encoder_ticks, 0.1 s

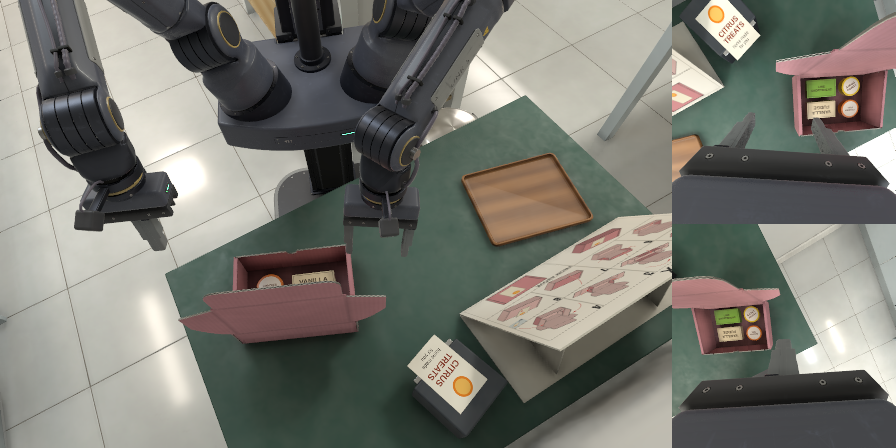R joints 10 16 13 96 -29 58 15, 494 -271 293, 22 -1 -97, -3 -100 0, 0. L joints 1 38 29 97 -48 51 40, 515 70 211, 22 -10 -97, -18 -98 6, 81. Torso joints 566. Base. Camera 835 21 886, -48 -2 -87, 11 99 -8
2165,2234,2200,3146,1717,2706,2221,0,2064,2486,2378,3149,1506,2630,2507,81,566,0,0,2048

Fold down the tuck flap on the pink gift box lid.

2101,2281,2215,3070,1701,2766,2280,0,2178,2486,2458,3154,1517,2571,2315,80,566,0,0,2048
